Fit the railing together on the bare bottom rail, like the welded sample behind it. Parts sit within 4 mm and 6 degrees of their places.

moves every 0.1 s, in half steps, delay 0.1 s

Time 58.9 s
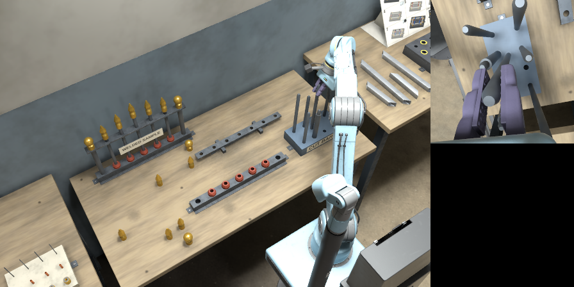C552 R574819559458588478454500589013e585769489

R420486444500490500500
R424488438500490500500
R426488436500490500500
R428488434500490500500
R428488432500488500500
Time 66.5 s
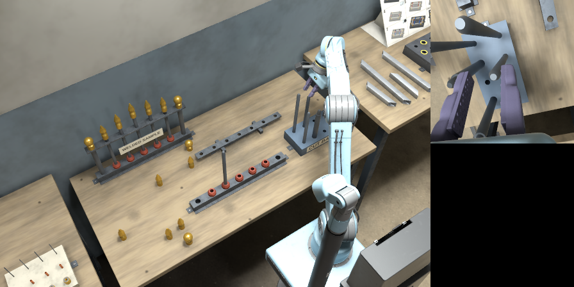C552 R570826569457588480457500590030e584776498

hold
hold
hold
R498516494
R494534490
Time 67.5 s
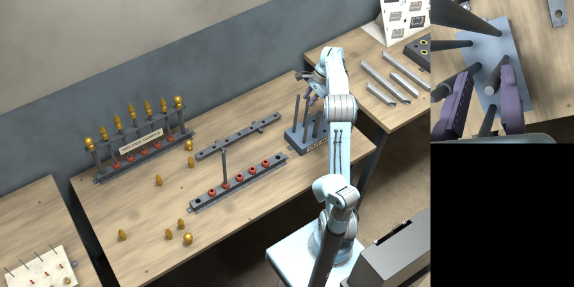C552 R570838567457588480458500591030e583776498

R502514498
hold
R500502500
R500500500500500500470
hold
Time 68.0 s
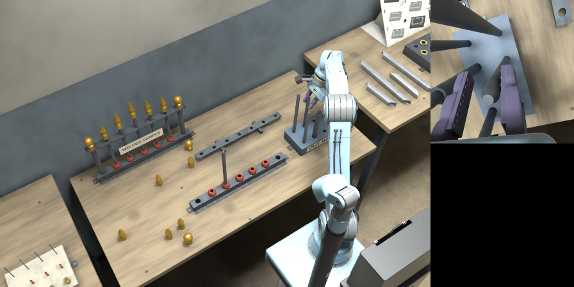C552 R570841567457588480458500591030e583776498

hold
hold
hold
hold
R500496500
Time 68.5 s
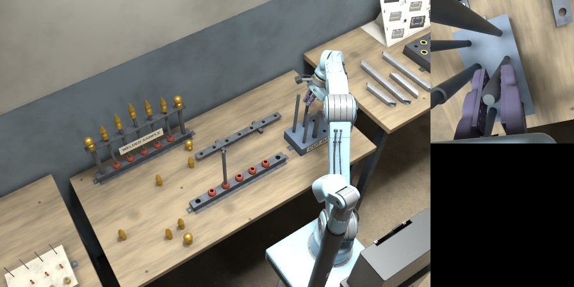C552 R570841567457588479458501591013e583776499

R500478500
R500456498
R500444498
R500440502
R494436502
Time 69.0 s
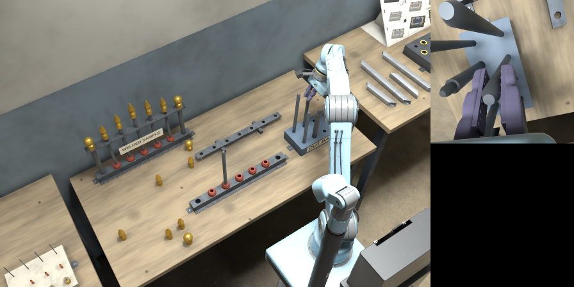C552 R570831567457588479458501591013e584775497

R482436500500498500500
R460444502
R442456506502496500500
R430470502
R426482494500496500500
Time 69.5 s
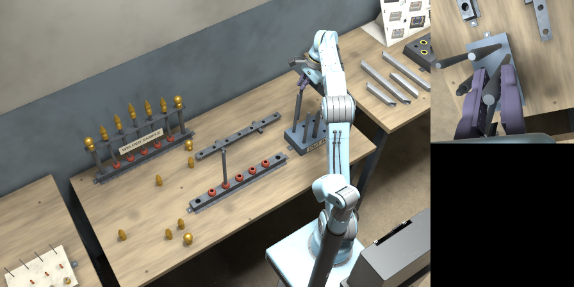C552 R560817568458588479456500590013e581775497

R428492478500494500500
R434500460500494500500
R444506442500494500500
R450512428500494500500
R460516420500494500500
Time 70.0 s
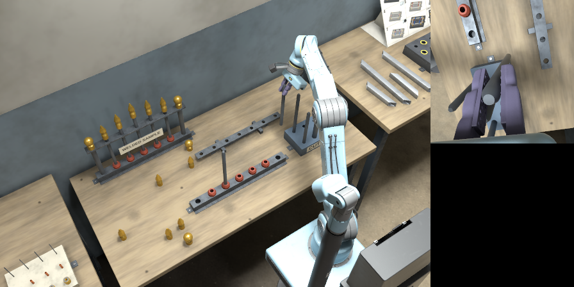C552 R542817557459588477451500587013e573770490

R466516418498494500500
R468518418498494500500
R466516416500494500500
R468512420500494500500
R470510426
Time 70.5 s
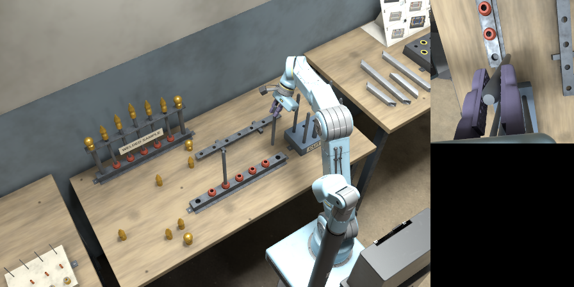C552 R532822534460588475447500585013e572761471

R476506442500498498500
R484502462500498500500
R492500482
hold
hold
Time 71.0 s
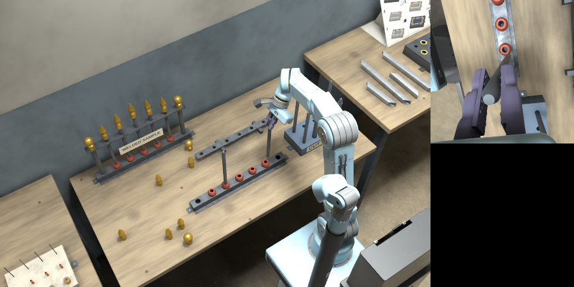C552 R528823523460588474445500584013e573757461

hold
R492504488
R486510476
R488514480
R494516492
R498514498
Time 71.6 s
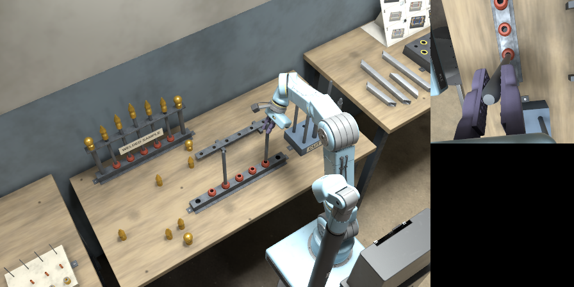C552 R525826519460588474445500584013e573757459

R500510498
R502508500
R500510500
R500514500
R500520500
